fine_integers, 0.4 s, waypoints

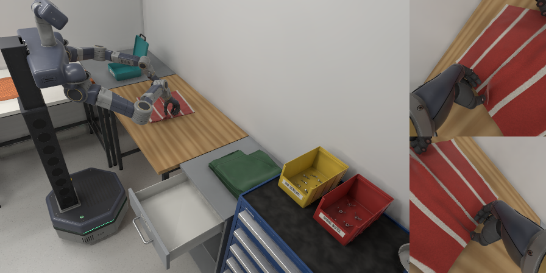R 588 -134 838, -19 -3 -98, 97 16 -20, 30, tips 15 24 124, 21 69 125, 4 69 125, -12 70 122, -28 72 109. L 619 119 836, -19 6 -98, -94 28 20, 29, tips 15 -25 124, 21 -69 125, 4 -69 125, -13 -70 122, -28 -72 109. Base. Camera -90 -1440 1857, 46 62 -63, 83 -55 8
58822,-13424,83785,-19479,-22874,2246,2983,1495,2440,12438,2097,6902,12515,427,6945,12512,-1243,6988,12153,-2780,7161,10907,61885,11885,83554,18019,-24168,-2436,2912,1499,-2477,12444,2078,-6885,12507,398,-6894,12504,-1251,-6989,12159,-2771,-7178,10944,0,0,0

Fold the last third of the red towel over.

61919,-13557,84049,-19974,-22858,1728,3167,1497,2358,12425,2109,6932,12514,427,6995,12510,-1241,7031,12148,-2781,7280,10907,64896,11578,83841,18435,-24293,-1885,3124,1497,-2362,12443,2087,-6975,12507,401,-6892,12500,-1249,-7034,12157,-2769,-7294,10943,-13,60,6
